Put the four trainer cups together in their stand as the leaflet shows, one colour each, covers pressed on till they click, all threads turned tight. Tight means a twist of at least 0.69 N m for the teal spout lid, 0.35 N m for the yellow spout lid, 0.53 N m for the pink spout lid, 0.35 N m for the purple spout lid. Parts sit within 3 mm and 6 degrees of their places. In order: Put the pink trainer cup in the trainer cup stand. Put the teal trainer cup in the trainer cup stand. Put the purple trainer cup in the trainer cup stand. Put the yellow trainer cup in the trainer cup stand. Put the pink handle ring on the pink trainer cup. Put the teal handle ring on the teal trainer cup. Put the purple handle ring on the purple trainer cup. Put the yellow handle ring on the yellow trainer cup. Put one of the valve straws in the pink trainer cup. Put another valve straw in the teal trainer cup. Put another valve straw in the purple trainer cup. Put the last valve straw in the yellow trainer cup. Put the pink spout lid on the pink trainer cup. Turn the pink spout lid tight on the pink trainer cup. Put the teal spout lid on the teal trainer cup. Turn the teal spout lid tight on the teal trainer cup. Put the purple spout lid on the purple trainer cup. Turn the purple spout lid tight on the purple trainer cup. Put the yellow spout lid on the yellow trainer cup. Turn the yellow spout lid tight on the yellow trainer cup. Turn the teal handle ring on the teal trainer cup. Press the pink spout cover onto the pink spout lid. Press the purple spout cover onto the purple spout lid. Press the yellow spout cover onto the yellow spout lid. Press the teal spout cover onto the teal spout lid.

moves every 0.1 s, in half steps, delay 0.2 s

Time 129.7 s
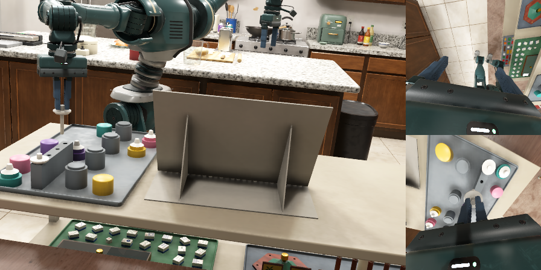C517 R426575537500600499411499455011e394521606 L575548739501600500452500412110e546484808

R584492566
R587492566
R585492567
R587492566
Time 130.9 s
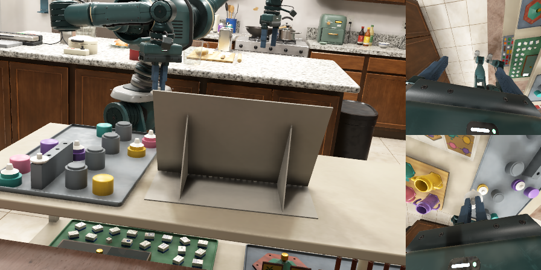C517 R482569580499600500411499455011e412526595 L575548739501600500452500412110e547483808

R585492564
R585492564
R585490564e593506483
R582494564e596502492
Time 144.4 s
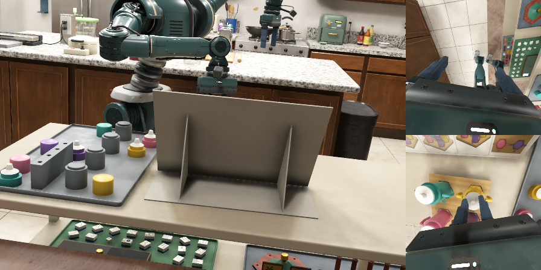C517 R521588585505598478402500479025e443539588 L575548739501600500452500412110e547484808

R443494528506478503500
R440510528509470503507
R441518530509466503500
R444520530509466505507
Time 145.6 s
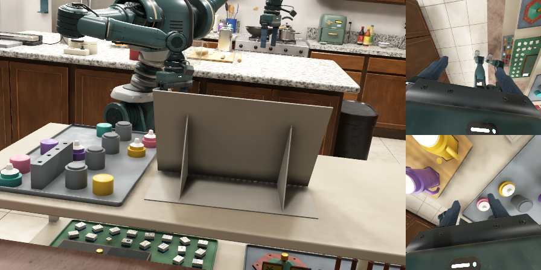C517 R485593602504600496435500424068e408525596 L575548739501600500452500412110e547484808

R444536524504478504500
R457538520503490503500e478486515
R476530511501496501500e490502507
R494518503e500504500
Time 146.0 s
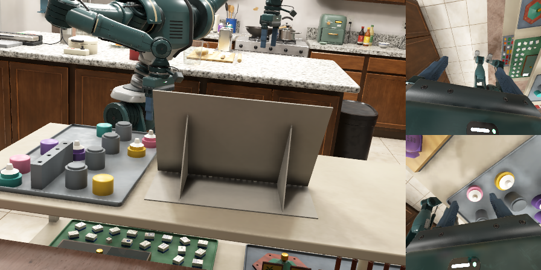C517 R473600608500600500452500412072e401520601 L575548739501600500452500412110e547484808

R500508500
hold
hold
R500512500500492500500
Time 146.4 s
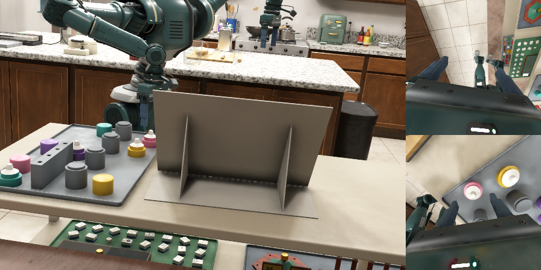C517 R471604609500600500453500412072e401521601 L575548739501600500452500412110e546484808

R501524501500484500500
R501528501500480500500
R500526500500478500500
R500524500500478500500
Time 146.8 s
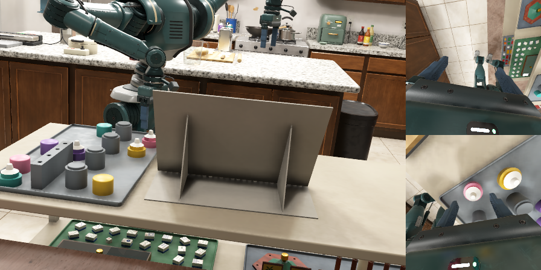C517 R471607609500600500460500408072e403522599 L575548739501600500452500412110e546484808

R500526500500478500500
R500536500500486500500
R500546500499494499500
R500540500
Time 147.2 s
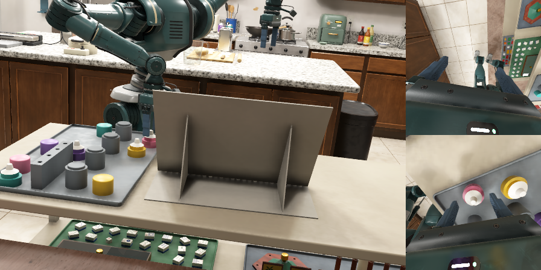C517 R471613609499600500475500403072e405524598 L575548739501600500452500412110e546484808

R500524500500498500500
R499512501
hold
hold
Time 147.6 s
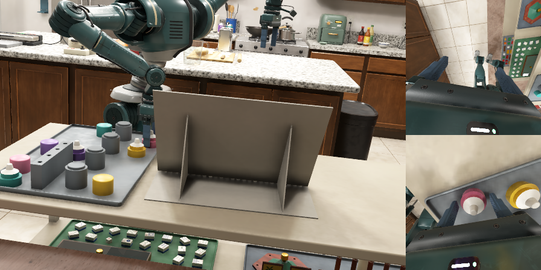C517 R471621609500600500478500403072e408527596 L575548739501600500452500412110e546484808

R501498499500502500460
R501498499500502500460
R500500500500500500460
R500500500500500500460
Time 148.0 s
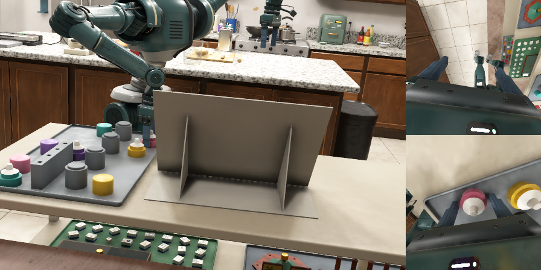C517 R471621609500600500477500403062e408527596 L575548739501600500452500412110e546484808

R500500500500500500460
R500500500500500500490
R500500500500500500490
R500500500500500500490
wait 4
R500474500
R500444500
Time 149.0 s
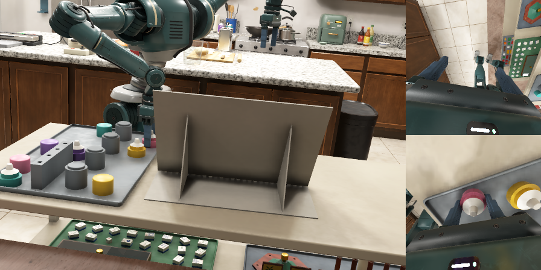C517 R471621609500600500477500403053e408527596 L575548739501600500452500412110e546484808

R500420500
R503404500500498500500
R517404500500492500500
R533416501501484501500
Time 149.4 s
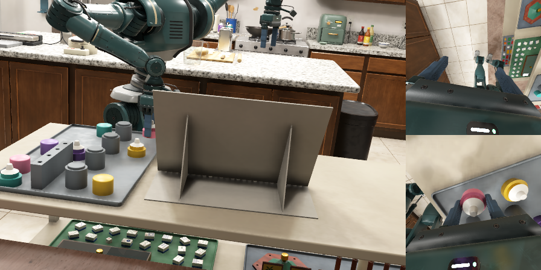C517 R471607609500600500477500403053e402521600 L575548739501600500452500412110e546484808

R545440502501474501500
R550466500500466500500
R548482499500464500500
R542488499500464500500
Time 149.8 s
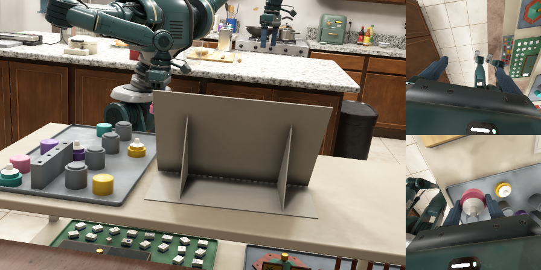C517 R479590609500600500492500400053e406524597 L575548739501600500452500412110e546484808

R541492500500462500500
R541494500500462500500
R541496500500464500500
R540496499500464500500
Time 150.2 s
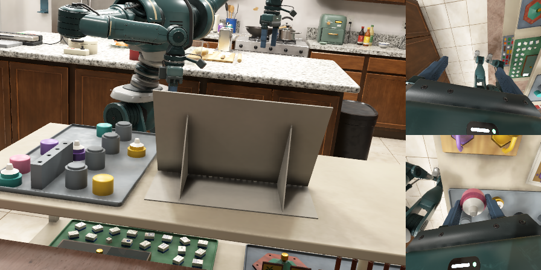C517 R488588609500600500521500402053e416530593 L575548739501600500452500412110e546484808

R540494499500464500500
R540494499500464500500e544510489
R538494500500464500500e539508490
R541494500499464499500
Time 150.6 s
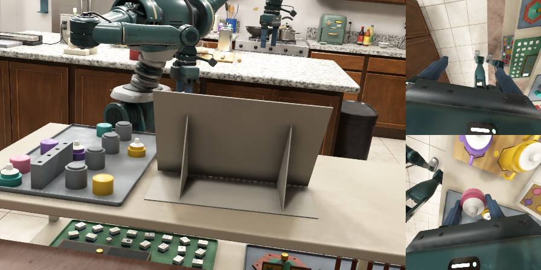C517 R497587609500600500548500412053e425535590 L575548739501600500452500412110e546484808

R541496500500464500500
R538494500500464500500
R538494500500464500500
R540494499500464500500
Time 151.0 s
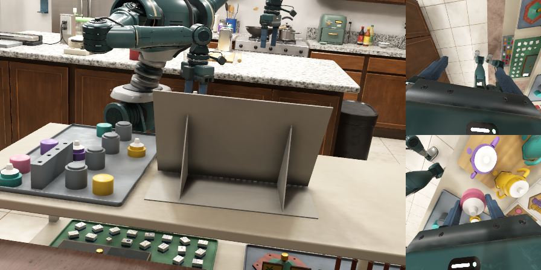C517 R506586609500600500570500429053e435538589 L575548739501600500452500412110e546484808

R540494499500464500500
R540494499500464500500
R538494500500464500500
R540494502500464500500
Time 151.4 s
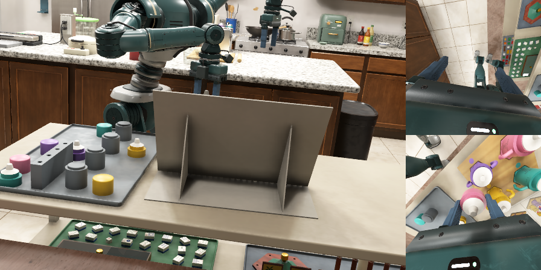C517 R515584609500600500587500451053e444540588 L575548739501600500452500412110e546484808

R541494500499464499500
R540494499499464499500
R538494500500464500500
R538494500500462500500
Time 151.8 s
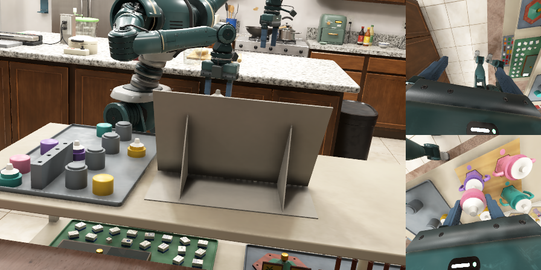C517 R524583609500600500597500478053e453541589 L575548739501600500452500412110e546484808

R540494499500462500500
R541494500500464500500
R544494500500464500500
R550492500500464500500
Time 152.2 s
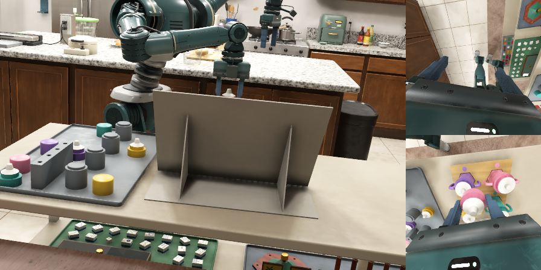C517 R532582609500600500600500507053e462541591 L575548739501600500452500412110e546484808

R564494500500466500500
R575500499500472500500
R564518500499484499500
R541530500499494499500
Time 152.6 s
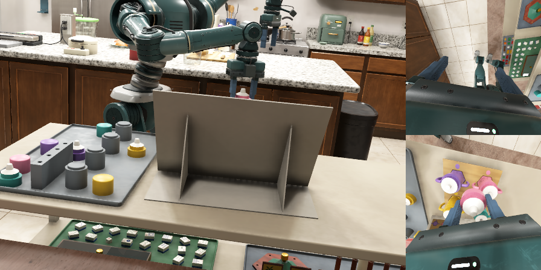C517 R545580609499600500594500533053e475540595 L575548739501600500452500412110e546484808

R520526499
R506514500
R500508500
R500506500
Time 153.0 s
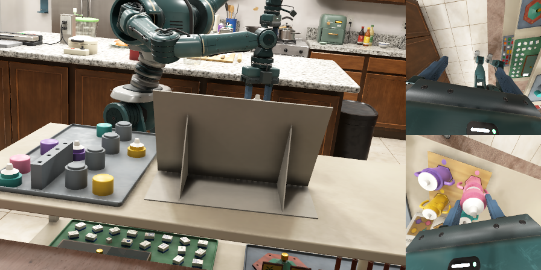C517 R553585609500600500593501537053e479541597 L575548739501600500452500412110e546484808

hold
hold
hold
R497502500
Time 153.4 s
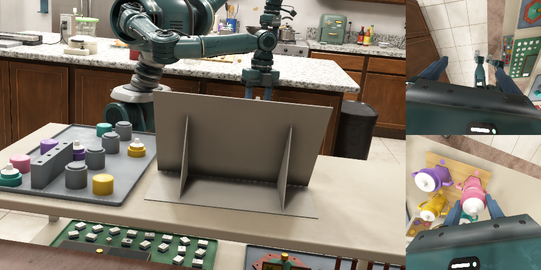C517 R553586609500600500593500537053e479541597 L575548739501600500452500412110e546484808

hold
R497504500
R497506500
R500508500
R500510500
